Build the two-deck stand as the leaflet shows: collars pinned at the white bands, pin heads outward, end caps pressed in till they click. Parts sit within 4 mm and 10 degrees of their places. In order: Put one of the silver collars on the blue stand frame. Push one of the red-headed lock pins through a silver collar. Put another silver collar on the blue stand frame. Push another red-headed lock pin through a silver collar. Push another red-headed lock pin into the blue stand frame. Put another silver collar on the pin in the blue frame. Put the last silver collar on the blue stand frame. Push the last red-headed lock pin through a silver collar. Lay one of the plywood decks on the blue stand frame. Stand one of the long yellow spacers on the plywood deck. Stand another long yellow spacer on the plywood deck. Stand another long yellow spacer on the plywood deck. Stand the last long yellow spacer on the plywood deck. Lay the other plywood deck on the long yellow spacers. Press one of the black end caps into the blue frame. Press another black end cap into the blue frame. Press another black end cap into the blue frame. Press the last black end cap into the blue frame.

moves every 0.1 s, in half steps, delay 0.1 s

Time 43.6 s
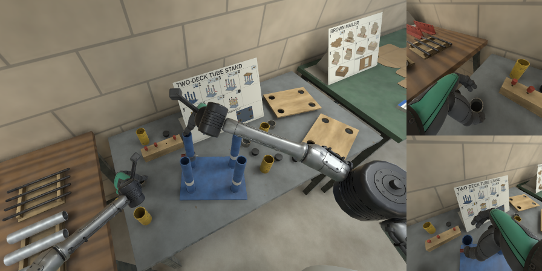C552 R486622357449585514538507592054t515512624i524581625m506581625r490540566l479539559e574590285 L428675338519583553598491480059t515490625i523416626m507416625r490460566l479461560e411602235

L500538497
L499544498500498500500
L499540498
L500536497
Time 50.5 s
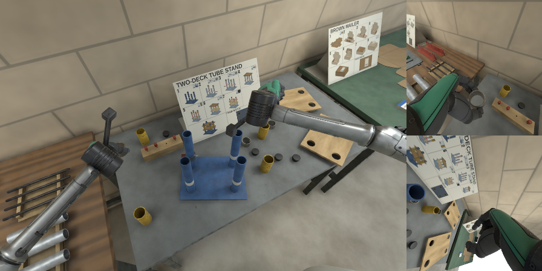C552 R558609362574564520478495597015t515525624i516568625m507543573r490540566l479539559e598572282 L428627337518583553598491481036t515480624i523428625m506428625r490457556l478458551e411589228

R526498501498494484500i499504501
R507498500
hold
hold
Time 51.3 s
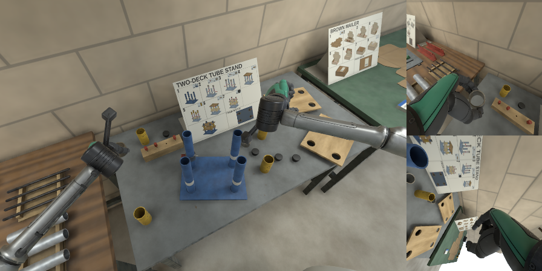C552 R565608362582553523473500596017t515524624i515569625m506543575r491540566l479539560e602570281 L428627337518583553598491481036t515480624i523428625m506428625r490457556l478458551e411589228

B504517535
B505523548
B506529558
B507532566
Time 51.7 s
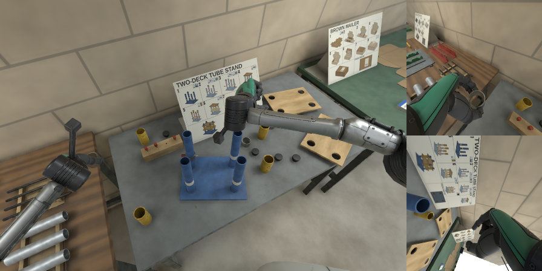C552 R543608366579553531463500593017t515524624i515569625m506543575r491540566l479539560e587570289 L409627328512583554599491491036t515480624i523428625m506428625r490457556l478458551e402589217

B507534570
B507535572
B506534570
B506531564
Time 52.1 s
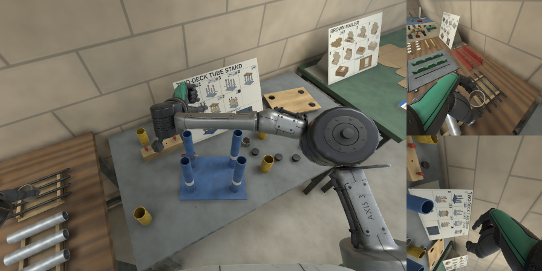C552 R495608368571553547445500584017t515524624i515569625m506543575r491540566l479539560e554570301 L372627302501583556599491511036t515480624i523428625m506428625r490457556l478458551e388589193

B506526554
B505521543
B503514530
B502507515
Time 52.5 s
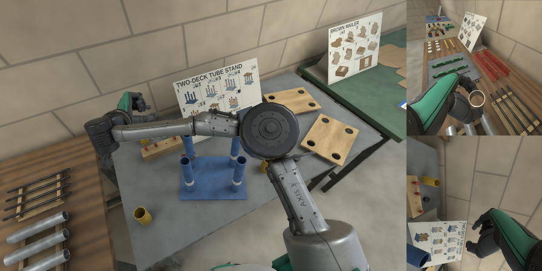C552 R453608360562553559431500572017t515524624i515569625m506543575r491540566l479539560e526570306 L344628274492583555595491529036t515480624i523428625m506428625r490457556l478458551e381589171

hold
hold
hold
L499500498
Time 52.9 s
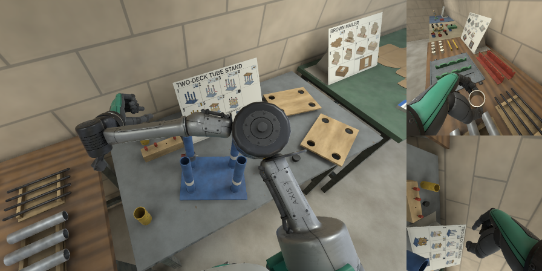C552 R451608359560553560430500571017t515524624i515569625m506543575r491540566l479539560e522570306 L343627271490583555595491530036t515480624i523428625m506428625r490457556l478458551e380589167

hold
hold
hold
R497520507
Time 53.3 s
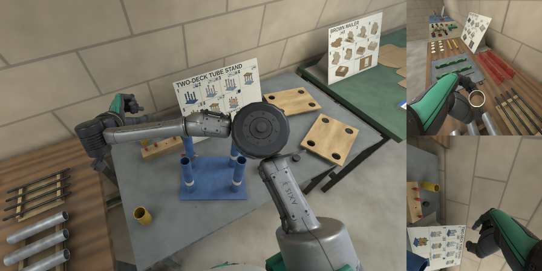C552 R451607359560553560430500571017t515524624i515569625m506543575r491540566l479539560e522570306 L343627271490583555595491530036t515480624i523428625m506428625r490457556l478458551e380589167

R492546513
R485574521
R480592527
R479604532500498500500
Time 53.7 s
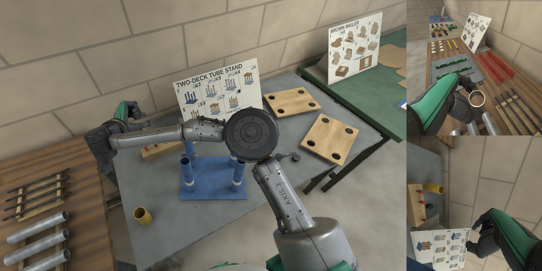C552 R448620363561553559430500572017t515524624i515569625m506543575r491540566l479539560e520575307 L343627271490583555595491530036t515480624i523428625m506428625r490457556l478458551e380589167

R479610532
R479612532
R476612532
R478604531e471590491
